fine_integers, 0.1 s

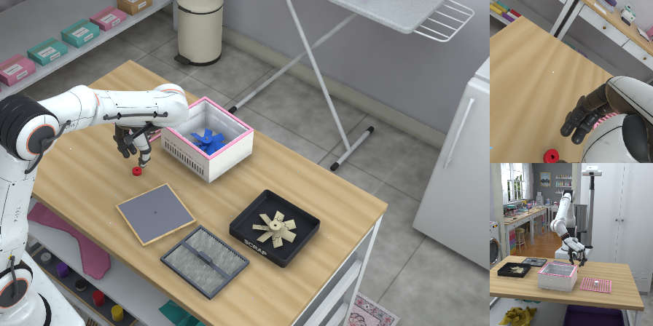R 553 199 68, 0 -1 -100, -1 100 -1, 35, tips 21 38 176, 33 94 178, 9 94 178, -14 57 94, -30 55 85. Base. Camera -117 -863 1318, 50 49 -71, 73 -68 6
55338,19895,6752,113,-31409,98,3473,2147,3821,17628,3344,9419,17765,913,9427,17753,-1428,5709,9386,-3003,5509,8452,0,0,0

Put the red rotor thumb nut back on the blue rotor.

55345,19905,4482,101,-31436,88,3493,2072,3869,17631,3343,9425,17763,911,9433,17750,-1436,5715,9385,-2959,5503,8456,-1,1,0
